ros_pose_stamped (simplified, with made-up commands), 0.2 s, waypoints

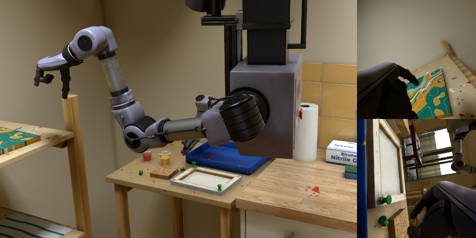R 434 -506 86, 58 38 -72, -34 92 21, 2, tips 15 34 124, 22 60 125, 5 43 73, -11 40 66, -27 38 59. L 632 169 521, 34 -6 -94, -94 -4 -34, 59, tips 15 4 124, 25 -97 125, 5 -43 74, -11 -40 66, -27 -38 60. Base. Camera -187 1418 837, 30 -91 -29, -95 -30 -4
right_pose: {position: {x: 0.4341, y: -0.5055, z: 0.0856}, orientation: {x: -0.126, y: 0.919, z: 0.161, w: 0.337}}
right_gripper: {position: 0.0025}
right_thumb: {thumb_x: 0.0152, thumb_y: 0.0341, thumb_z: 0.1237}
right_index: {index_x: 0.0216, index_y: 0.0597, index_z: 0.1245}
right_middle: {middle_x: 0.0050, middle_y: 0.0434, middle_z: 0.0734}
right_ring: {ring_x: -0.0113, ring_y: 0.0397, ring_z: 0.0657}
right_little: {little_x: -0.0270, little_y: 0.0376, little_z: 0.0592}
left_pose: {position: {x: 0.6319, y: 0.1687, z: 0.5210}, orientation: {x: -0.706, y: 0.686, z: -0.145, w: 0.098}}
left_gripper: {position: 0.0590}
left_thumb: {thumb_x: 0.0152, thumb_y: 0.0040, thumb_z: 0.1243}
left_index: {index_x: 0.0251, index_y: -0.0966, index_z: 0.1253}
left_middle: {middle_x: 0.0050, middle_y: -0.0434, middle_z: 0.0743}
left_ring: {ring_x: -0.0113, ring_y: -0.0398, ring_z: 0.0664}
left_little: {little_x: -0.0271, little_y: -0.0377, little_z: 0.0595}
base: {forward: 0.0000, left: 0.0000, turn_left: 0.000}

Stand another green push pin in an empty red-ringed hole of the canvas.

right_pose: {position: {x: 0.4373, y: -0.4920, z: 0.0564}, orientation: {x: -0.126, y: 0.919, z: 0.161, w: 0.338}}
right_gripper: {position: 0.0063}
right_thumb: {thumb_x: 0.0152, thumb_y: 0.0307, thumb_z: 0.1247}
right_index: {index_x: 0.0216, index_y: 0.0619, index_z: 0.1256}
right_middle: {middle_x: 0.0050, middle_y: 0.0436, middle_z: 0.0734}
right_ring: {ring_x: -0.0114, ring_y: 0.0395, ring_z: 0.0657}
right_little: {little_x: -0.0271, little_y: 0.0375, little_z: 0.0594}
left_pose: {position: {x: 0.6319, y: 0.1684, z: 0.5213}, orientation: {x: -0.706, y: 0.686, z: -0.146, w: 0.098}}
left_gripper: {position: 0.0592}
left_thumb: {thumb_x: 0.0151, thumb_y: 0.0040, thumb_z: 0.1242}
left_index: {index_x: 0.0249, index_y: -0.0967, index_z: 0.1253}
left_middle: {middle_x: 0.0050, middle_y: -0.0434, middle_z: 0.0742}
left_ring: {ring_x: -0.0112, ring_y: -0.0398, ring_z: 0.0663}
left_little: {little_x: -0.0267, little_y: -0.0376, little_z: 0.0600}
